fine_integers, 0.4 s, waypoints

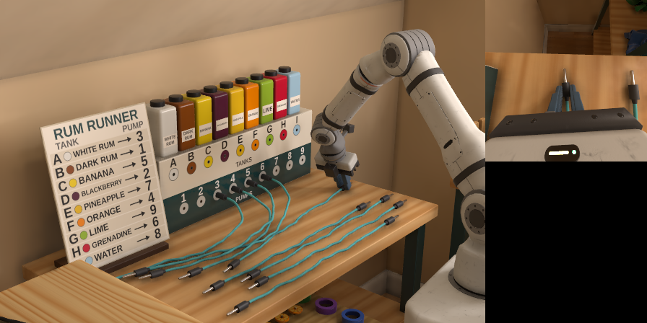R 583 -313 18, 0 -50 -87, -100 -1 1, 14. Base. Camera -349 1429 799, 56 -76 -34, -80 -59 -1
58260,-31294,1822,19420,-19069,5039,1418,0,0,0

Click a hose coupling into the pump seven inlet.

59326,-29824,7781,22502,-16178,5879,0,5,1,0
